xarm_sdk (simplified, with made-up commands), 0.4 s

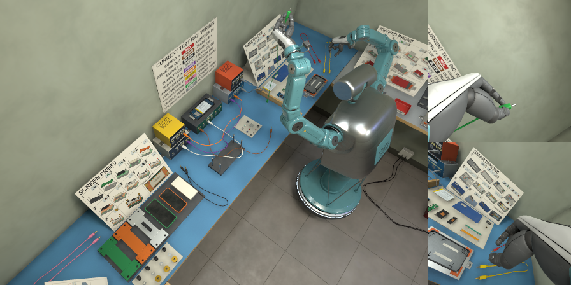R 468 -309 223, 0 4 -100, 100 -7 0, 11, tips 15 28 124, 15 65 125, 7 44 74. L 521 272 739, 39 -86 34, -91 -41 0, 1, tips 16 -35 124, 16 -56 126, 7 -45 62. Base. Camera -12 1235 1474, 38 -38 -85, -72 -70 -1
right.set_servo_cartesian([468.1, -309.4, 222.9, -179.9, -2.1, 86.2])
right.set_gripper_position(98)
right.move_thumb(14.7, 28.5, 124.2)
right.move_index(15.4, 65.3, 125.4)
right.move_middle(6.6, 43.8, 74.0)
left.set_servo_cartesian([520.6, 272.5, 739.1, -0.8, -69.9, 115.2])
left.set_gripper_position(7)
left.move_thumb(15.9, -34.8, 124.2)
left.move_index(16.0, -56.3, 125.8)
left.move_middle(6.8, -44.9, 62.3)
base.move(0.0, 0.0, 0.0)

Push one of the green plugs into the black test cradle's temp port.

right.set_gripper_position(100)
right.move_thumb(14.5, 28.0, 124.5)
right.move_index(15.4, 65.9, 125.4)
right.move_middle(6.6, 43.9, 74.2)
left.set_gripper_position(0)
left.move_thumb(16.3, -41.8, 122.2)
left.move_index(17.3, -47.7, 122.6)
left.move_middle(6.7, -44.5, 62.7)
base.move(-0.1, 0.1, 0.0)
